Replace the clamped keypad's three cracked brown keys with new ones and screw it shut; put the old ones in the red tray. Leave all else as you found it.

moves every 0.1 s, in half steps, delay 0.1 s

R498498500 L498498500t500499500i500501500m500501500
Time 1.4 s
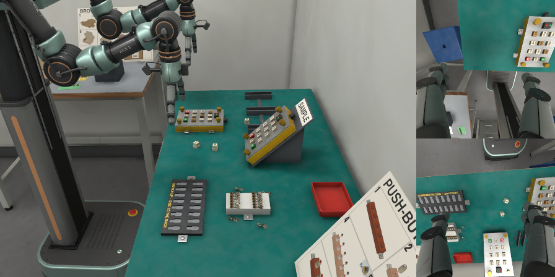C532 R468616485500600500507500600126t500425646i512574647m488574647e392583491 L474617597500600500493500400126t500575645i512426647m488426647e399584603

L490500502500514500500t500491500i500509500m500509500
L479504507500538500500t500488500i500512500m500512500
L464510512500566500500t500489500i500511500m500511500
L451516517500588500500t500491500i500511500m500511500
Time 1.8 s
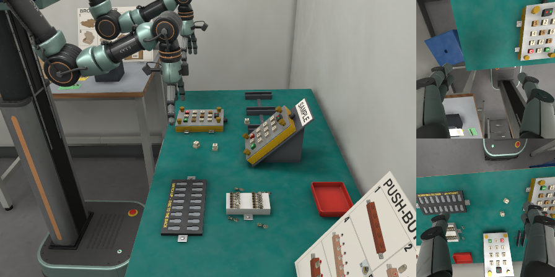C532 R468616485500600500507500600126t500425646i512574647m488574647e392583491 L471618598500600500474500403113t500566646i512436647m488436647e397584603

L443518521500604500500t500493500i500511500m500511500
L442518523500612500500t500494500i500511500m500511500
L442518523500612500500t500494500i500511500m500511500
L441520521500616500500t500494500i500511500m500511500
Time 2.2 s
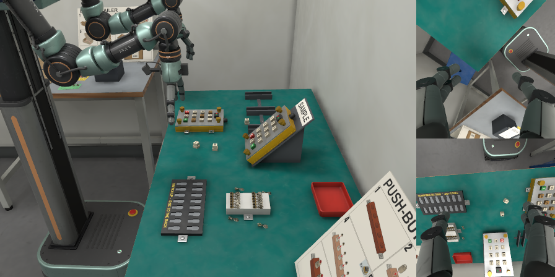C532 R468616485500600500507500600126t500425646i512574647m488574647e392583491 L460622603500600500413500450092t500557646i512448647m488448647e385586609

L441518521500616500500t500493500i500511500m500511500
L441518521500612500500t500492500i500512500m500512500
L439518522500612500500t500491500i500512500m500512500
L439518522500614500500t500491500i500512500m500512500
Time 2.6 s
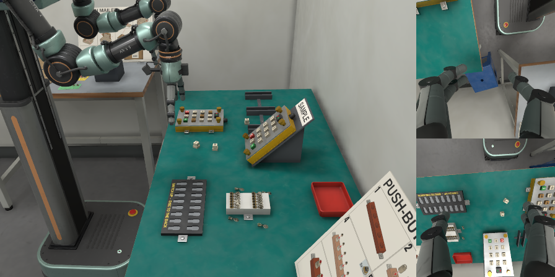C532 R468616485500600500507500600126t500425646i512574647m488574647e392583491 L447626607500600500406500533071t500549646i512461647m488461647e372586618

L441518521500614500500t500491500i500512500m500512500
L443520521500614502500t500491500i500513500m500513500
L441520521500614502500t500489500i500512500m500512500
L441518521500616500500t500488500i500506500m500506500
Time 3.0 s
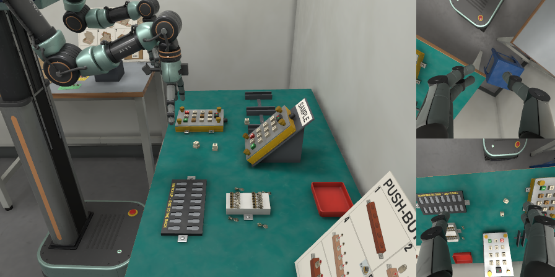C532 R468616485500600500507500600126t500425646i512574647m488574647e393583491 L434631612500600500464500593046t500538646i512475647m488475647e359582628

L441518521500614500500t500487500i500504500m500504500
L439518522500614500500t500487500
L441518521500612500500t500492498i500508498m500508498
L439520522500616500500t500496500i500501500m500501500
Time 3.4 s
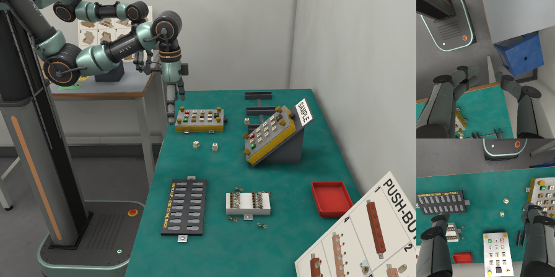C532 R468616485500600500507500600126t500425646i512574647m488574647e393583491 L422635617500600500546500589026t500523646i512480647m488480647e347573639

L441520521500614500500t500498500
L443518519500610500500
L451514517500596500500t500499500
L462510513500572500500i500499500m500499500
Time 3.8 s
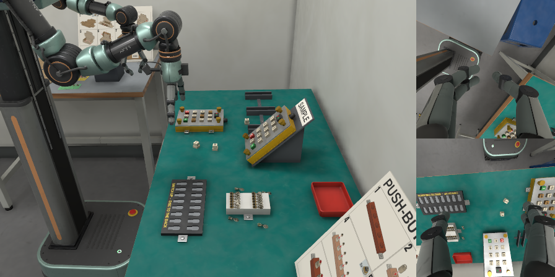C532 R468616485500600500507500600126t500425646i512574647m488574647e393583491 L409639621500600500597500526022t500521646i512482647m488482647e339562649

L475506508500546500500
L488502503500518500500
L496500499500504500500
hold
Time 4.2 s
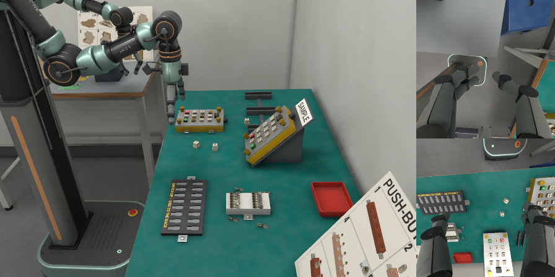C532 R468616485500600500507500600126t500425646i512574647m488574647e393583491 L405641623500600500600500497022t500520646i512481647m488481647e336557653

hold
B501499496
B505498486
L500498498 B511496472
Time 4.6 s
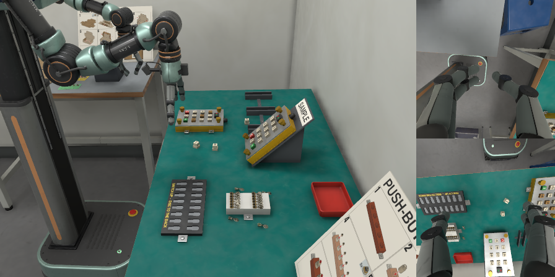C532 R467616484500600500508500600126t500425646i512574647m488574647e393583491 L406641622500600500600500497022t500520646i512481647m488481647e337557653

B516494459
B520491448
B524490439
B527488430
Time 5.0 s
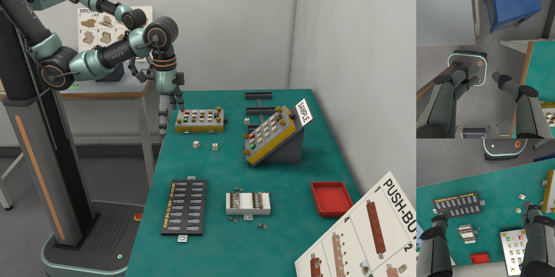C532 R465616465500600500521500598126t500425646i512574647m488574647e392583483 L423641611500600500599500483022t500520646i512481647m488481647e355557651

B527488428
B528487424
B527488427
B526488431
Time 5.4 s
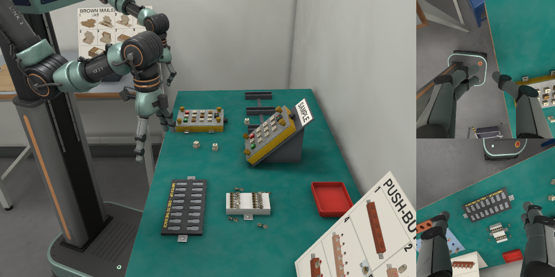C532 R457616436500600500542500591126t500425646i512574647m488574647e389583470 L448641587500600500593500462022t500520646i512481647m488481647e389557641

B524489437
B520491448
B516494458
B511496471
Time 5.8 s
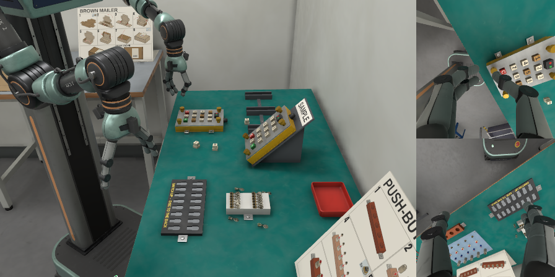C532 R445616413500600500557500582126t500425646i512574647m488574647e384583458 L463641564500600500584500446022t500520646i512481647m488481647e417557627

B505498485
hold
hold
hold
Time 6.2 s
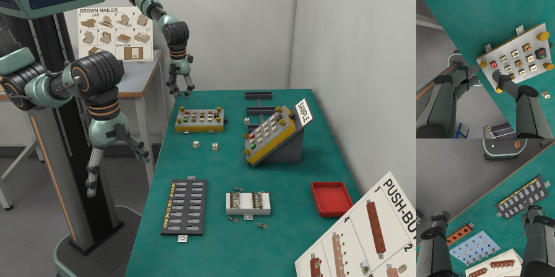C532 R442616409500600500561500579126t500425646i512574647m488574647e382583456 L466641559500600500582500443022t500520646i512481647m488481647e424557622

hold
hold
hold
hold
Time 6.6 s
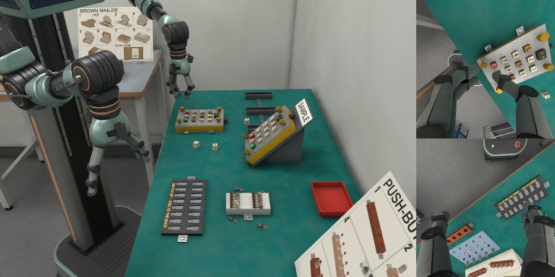C532 R442616409500600500561500579126t500425646i512574647m488574647e382583456 L466641559500600500582500443022t500520646i512481647m488481647e424557622

hold
L496500501
L497510503
L497520503
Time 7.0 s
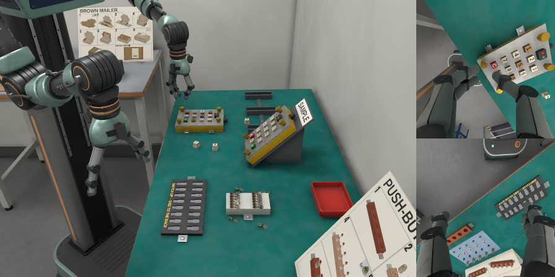C532 R442616409500600500561500580126t500425646i512574647m488574647e382583456 L465641559500600500582500443022t500520646i512481647m488481647e424557621

L497524503
L497520503
L496510501
hold
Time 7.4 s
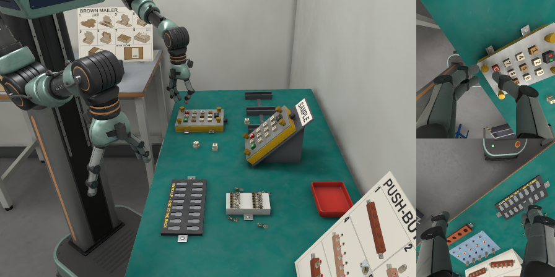C532 R442616409500600500561500580126t500425646i512574647m488574647e382583456 L465646559500600500582500443022t500520646i512481647m488481647e421560619

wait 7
L496498501
hold
hold
L498498500
hold
L498500500t500499500i500501500m500501500
L498514500
L500528498500502500500
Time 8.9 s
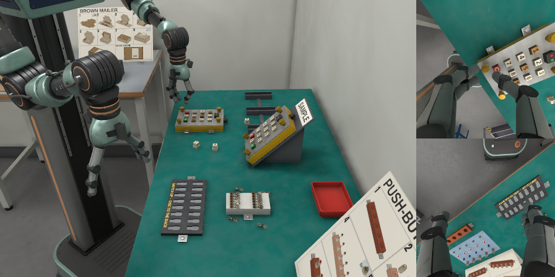C532 R442616409500600500561500580126t500425646i512574647m488574647e382583456 L465646560500600500582500443022t500520646i512481647m488481647e420560619

L500530498
L498524500
L498514500
hold
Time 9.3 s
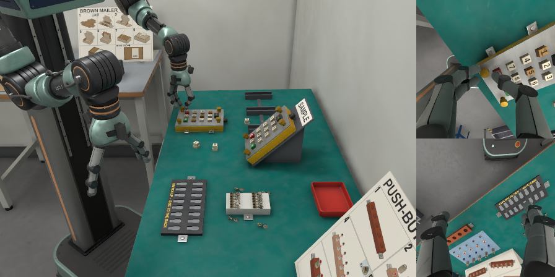C532 R442616409500600500561500580126t500425646i512574647m488574647e382583456 L465652559500600500582500442021t500519646i512482647m488482647e417564614

hold
hold
Lt500495500i500505500m500505500
L498498500500498498500
Lt500495500i500506500m500506500
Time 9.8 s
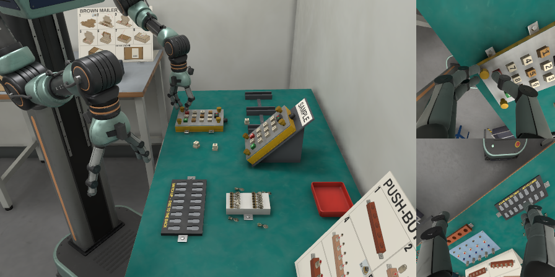C532 R442616409500600500561500580126t500425646i512574647m488574647e382583456 L465653559500600500582500442019t500519646i512482647m488482647e416564614

L496498501500498500500t500495500i500506500m500506500
L498498500500494500500t500495500i500506500m500501500
L498498500500482500500t500499500i500506500
L498500500500446500500t500496498i500502498m500504498
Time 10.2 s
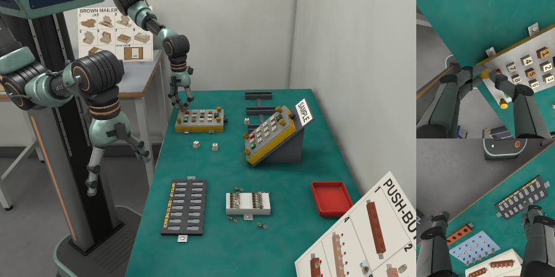C532 R442616409500600500561500580126t500425646i512574647m488574647e382583456 L465653559500600500583500445009t500514646i512488647m488487647e416564614

L498500502500410500500t500493496i500505497m500508497
L498500502500394500500t500490496i500505497m500510497
L497498503500388500500
L497498503500386500500t500490496i500506498m500510497
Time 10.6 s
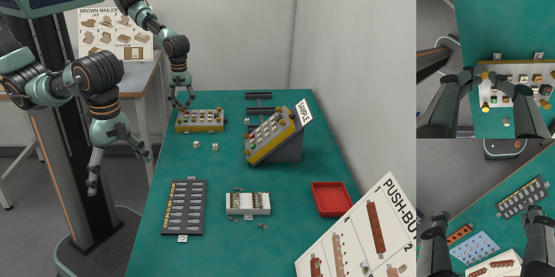C532 R442616409500600500561500580126t500425646i512574647m488574647e382583456 L465653560500600500600500509007t500513645i512490646m488487647e416564615

L496498501500390500500t500489495i500507497m500510496
L496498501500388500500
L496498501500386498500
L496498501500384498500i500506498m500510496
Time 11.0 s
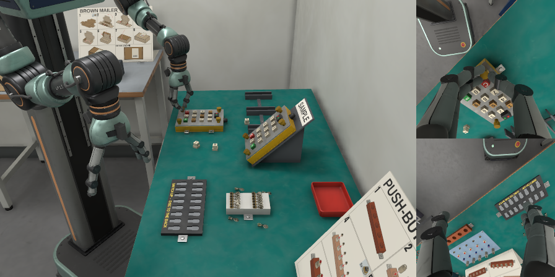C532 R442616409500600500561500580126t500425646i512574647m488574647e382583456 L465653560500600500568500573006t500513645i512491646m488488647e416563615

L496498501500384500500
L496498501498382500500
L496500501500382500500
L496500501500382500500
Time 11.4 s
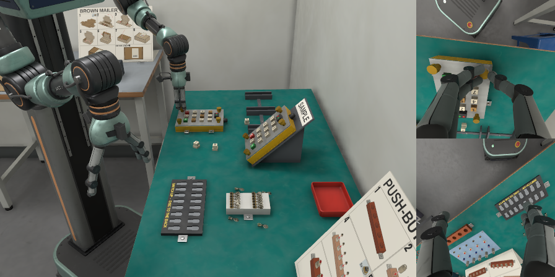C532 R442616409500600500561500580126t500425646i512574647m488574647e382583456 L464653560500600500477500597006t500512645i512491646m488488647e416563615

L498498498500382500500
L498500498500384500500
L498500498500384500500
L498500500500382500500
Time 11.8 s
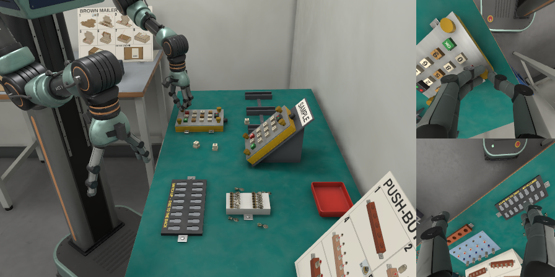C532 R442616409500600500561500580126t500425646i512574647m488574647e382583456 L464653560500600500416500555006t500512645i512491646m488488647e415564614

L498500500500382500500
L498500500500384500500
L498500500500382498500
L498500500500382498500
